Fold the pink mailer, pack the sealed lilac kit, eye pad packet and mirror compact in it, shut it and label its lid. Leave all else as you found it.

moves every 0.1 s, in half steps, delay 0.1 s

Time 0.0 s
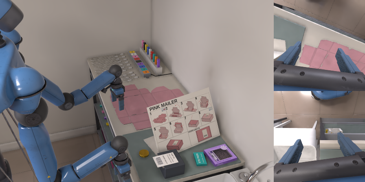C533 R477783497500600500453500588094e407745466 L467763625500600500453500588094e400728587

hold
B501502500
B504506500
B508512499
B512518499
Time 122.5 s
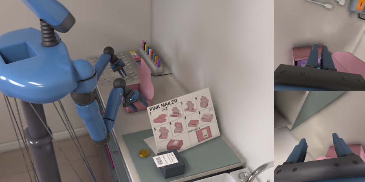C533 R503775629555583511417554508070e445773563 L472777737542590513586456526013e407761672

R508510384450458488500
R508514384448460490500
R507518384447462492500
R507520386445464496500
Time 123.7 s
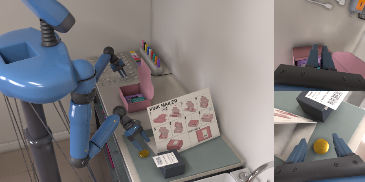C533 R506790562557575466449500414070e423773525 L472777737542590513586456526013e407761672

hold
hold
R500504502500500500504
R497522506
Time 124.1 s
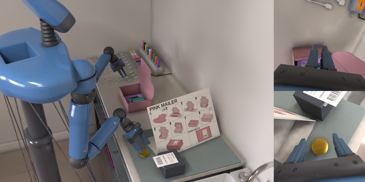C533 R506792561557574465449500414070e422773525 L472777737542590513586456526013e407761672

R495540513
R497544508
R498540502
R498524500
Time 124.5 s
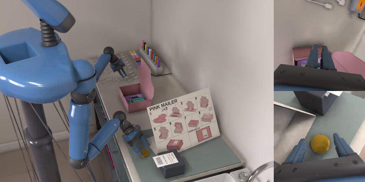C533 R505799563557574465449499414074e422773524 L472777737542590513586456526013e407761672

hold
hold
hold
R500500500502500500476
hold
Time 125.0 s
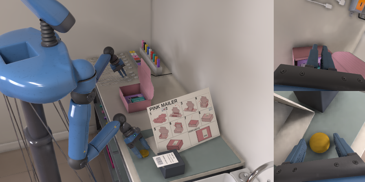C533 R505802563557574465449500414074e421773523 L472777737542590513586456526013e407761672

hold
hold
hold
hold
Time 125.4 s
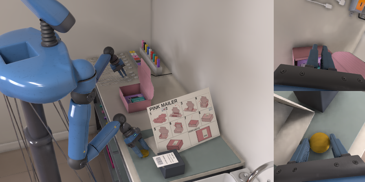C533 R505802563558574466449500414054e421773523 L472777737542590513586456526013e407761672

R500482502
R500452502
R498440518516508500500
R495452545540520497500
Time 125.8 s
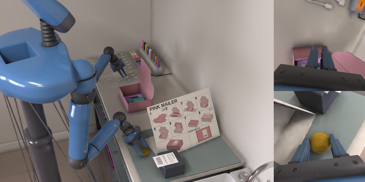C533 R505798564558575466449500414054e422773524 L472777737542590513586456526013e407761672

R494468565554528498500
R494484571557532501500
R493492573557534505500
R493492573557536507500
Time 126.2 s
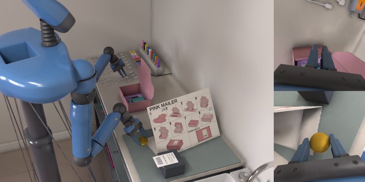C533 R504790576553583484434530431054e427775529 L472777737542590513586456526013e407761672

R491490574556538512500
R491490576554538518500
R491492578551538522500
R491492576547540525500
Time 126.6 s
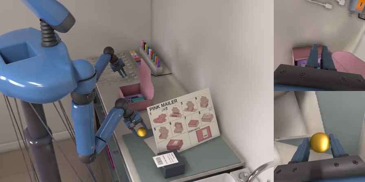C533 R502788593545589507416545470054e432776535 L472777737542590513586456526013e407761672

R489490576546540529500
R489488578544540533500
R489488578539542538500
R487490578533542542500
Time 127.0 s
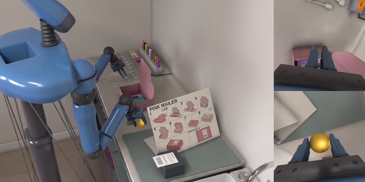C533 R500786610530591527405528512054e438776543 L472777737542590513586456526013e407761672

R487490576527540545500
R487490576520542548500
R487490576514542551500
R487490576512544551500
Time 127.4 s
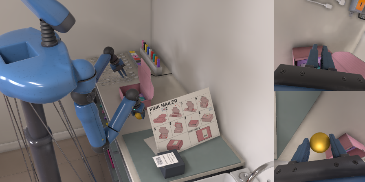C533 R497784627510591539411491545054e448774554 L472777737542590513586456526013e407761672

R489490576512546549500
R489492578510548547500
R489492578509550545500
R489494578507550543500
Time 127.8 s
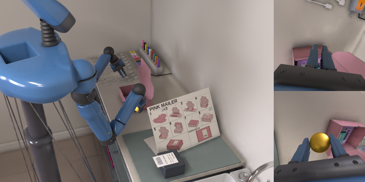C533 R495782645491588546442458569054e456770564 L472777737542590513586456526013e407761672

R491496578505552542500
R493496577503554542500
R493496577503554540500
R493498577501554540500
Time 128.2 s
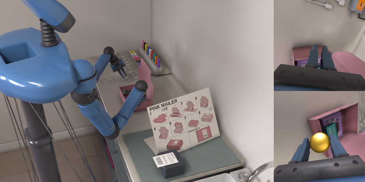C533 R493781662483582555490443582054e459767572 L472777737542590513586456526013e407761672

R493500575497554541500
R495500573495554541500
R494500571495552541500
R494500571495552543500
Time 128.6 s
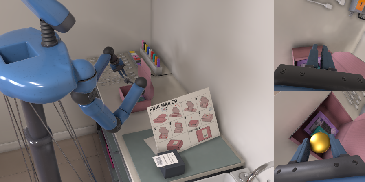C533 R491781679482578560540450577054e462763580 L472777737542590513586456526013e407761672

R494500571493552543500
R494500569491552543500
R494508569489550544500
R494520567489548544500
